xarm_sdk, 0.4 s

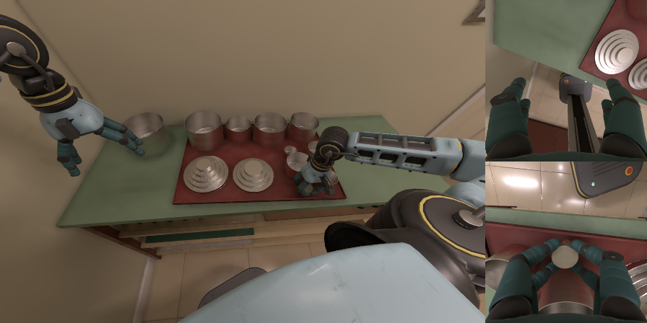R 288 -373 39, -1 0 -100, 30 96 0, 14, tips 21 -16 129, 19 15 129, -19 14 129, -19 -18 130. L 488 128 270, 0 0 -100, 0 -100 0, 112, tips 19 66 131, 19 -66 131, -19 -66 131, -19 66 131. Base. Camera 121 -36 566, 56 -28 -78, -45 -89 0
right.set_servo_cartesian([288.3, -373.0, 39.4, 179.9, -0.5, 162.8])
right.set_gripper_position(108)
right.move_thumb(20.7, -15.9, 129.1)
right.move_index(18.6, 14.5, 129.3)
right.move_middle(-18.6, 13.8, 129.1)
right.move_ring(-18.6, -17.6, 130.0)
left.set_servo_cartesian([488.2, 128.3, 269.9, -179.9, 0.1, 0.0])
left.set_gripper_position(850)
left.move_thumb(18.6, 66.1, 131.0)
left.move_index(18.6, -66.1, 131.0)
left.move_middle(-18.6, -66.1, 131.0)
left.move_ring(-18.6, 66.1, 131.0)
base.move(0.0, 0.0, 0.0)

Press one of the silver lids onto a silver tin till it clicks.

right.set_servo_cartesian([287.8, -373.3, 93.0, 180.0, -0.4, 162.8])
right.set_gripper_position(0)
right.move_thumb(18.8, 6.9, 117.6)
right.move_index(21.6, -18.6, 108.1)
right.move_middle(-15.6, -18.6, 108.3)
right.move_ring(-18.6, 18.0, 109.0)
left.set_servo_cartesian([487.7, 128.5, 270.1, -180.0, 0.1, 0.0])
